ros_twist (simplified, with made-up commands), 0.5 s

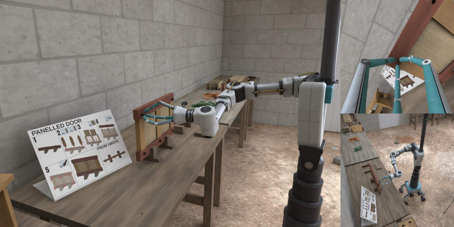R 680 329 1097, 97 24 -7, -7 -1 -100, 17, tips 0 -14 198, 12 7 198, -13 9 199. Base. Camera -80 1221 1439, 55 -79 -28, -82 -57 0

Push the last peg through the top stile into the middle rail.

twist: {linear: {x: -0.019, y: -0.201, z: -0.055}, angular: {x: -0.10, y: 0.47, z: -0.02}}
gripper: {position: 0.025}
thumb: {thumb_x: 0.000, thumb_y: -0.009, thumb_z: 0.003}
index: {index_x: 0.007, index_y: 0.002, index_z: 0.002}
middle: {middle_x: -0.005, middle_y: 0.001, middle_z: 0.002}
cmd_vel: {linear: {x: 0.000, y: 0.000}, angular: {z: 0.000}}
